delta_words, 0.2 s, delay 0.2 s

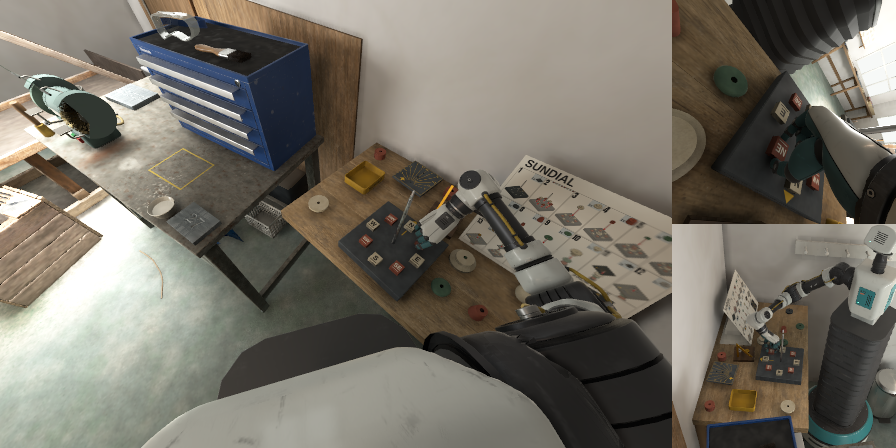R 268 628 366, -18 96 20, -72 1 -69, 19, tips 15 22 124, 15 68 125, 7 45 62, -10 43 56, -22 42 51. Base. Camera 679, 0 82 57, 100 0 0

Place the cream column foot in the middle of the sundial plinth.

R right 10 up 20 away 12 tipnear 2 cw 16 tipright 3 open 25t500484500i500520500m499498510r500498508l501498506 B500500500
